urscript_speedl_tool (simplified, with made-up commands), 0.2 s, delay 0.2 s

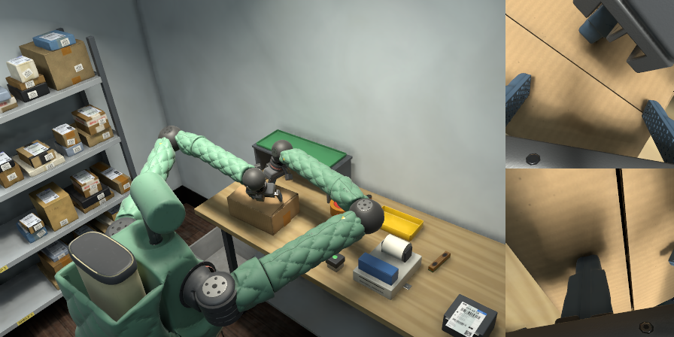R -71 1183 1654, -34 94 8, -66 -17 -73, 0. L -85 1176 1581, 16 83 53, 96 0 -30, 110. Base. Camera 1305, -7 54 84, 99 12 0

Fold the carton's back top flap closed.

right: speedl(in_tool([0.002, 0.000, -0.001, 0.00, 0.00, 0.00]), a=5)
right: rq_move(254)
left: speedl(in_tool([-0.017, 0.007, 0.031, 0.13, 0.05, -0.23]), a=5)
left: rq_move(0)
set_base([0.000, 0.000, 0.00])
